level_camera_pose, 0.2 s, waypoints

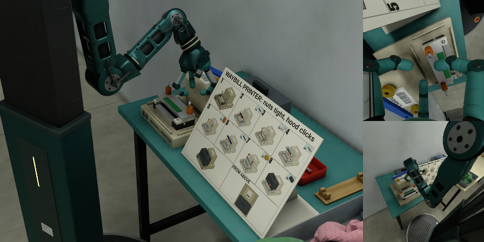R 39 845 1436, -1 100 1, -91 -2 40, 42, tips 0 -30 136, 25 15 136, -25 15 136. Base. Camera 994, 0 55 83, 100 0 0
R510711609499600501409498540042t500500500i500500500m500500500 B500500500

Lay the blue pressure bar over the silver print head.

R516705618498600501408498538044t500499500i501501500m499501500
